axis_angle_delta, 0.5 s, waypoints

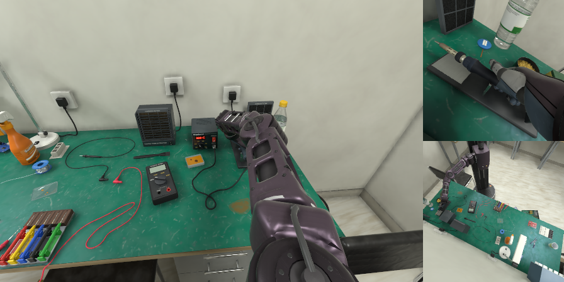R 407 -673 21, 31 -7 -95, -71 -68 -18, 0, tips 54 81 67, 19 62 86, 4 70 93, -10 44 70, -26 54 75. Base. Head -54 36. Camera 103 -74 544, 48 -65 -59, -81 -59 0

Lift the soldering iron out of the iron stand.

position: -0.5 -0.4 0.5; thumb: -0.5 0.2 -0.1; index: 0.0 -0.8 -0.5; middle: 0.0 -1.2 -0.7; ring: 0.0 -0.2 -0.3; little: 0.0 -0.5 -0.4
base: 0.0 0.0 0.0
